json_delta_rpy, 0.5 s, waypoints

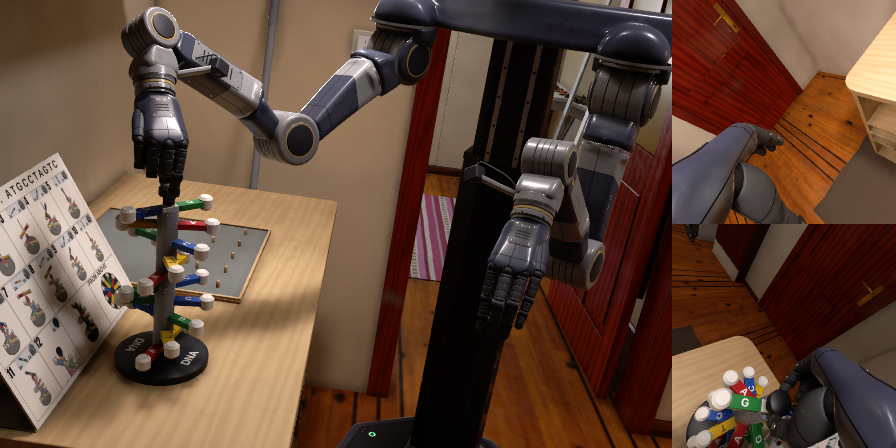R 599 -363 1049, 0 0 -100, 68 73 0, 15, tips 14 25 124, 15 66 124, 6 44 71, -10 40 63, -21 39 57. L 472 125 951, 0 0 -100, -100 0 0, 96, tips 15 12 123, 21 -106 124, 4 -106 125, -13 -107 122, -28 -104 102. Base. Camera 1460 255 1417, -87 -35 -35, -41 90 12

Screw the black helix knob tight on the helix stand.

{"right": {"position": {"x": -1.1, "y": 1.0, "z": 0.0}, "rotation": {"roll": 0.1, "pitch": 0.2, "yaw": -62.2}, "grip": 0.00, "thumb": {"thumb_x": 2.6, "thumb_y": 20.8, "thumb_z": -5.9}, "index": {"index_x": 2.1, "index_y": -17.7, "index_z": -5.9}, "middle": {"middle_x": 0.0, "middle_y": 0.1, "middle_z": -5.0}, "ring": {"ring_x": 0.1, "ring_y": -0.1, "ring_z": -4.8}, "little": {"little_x": 0.3, "little_y": 0.1, "little_z": -3.8}}, "left": {"position": {"x": -0.1, "y": 0.4, "z": 0.0}, "rotation": {"roll": -0.1, "pitch": -0.1, "yaw": 0.0}}}
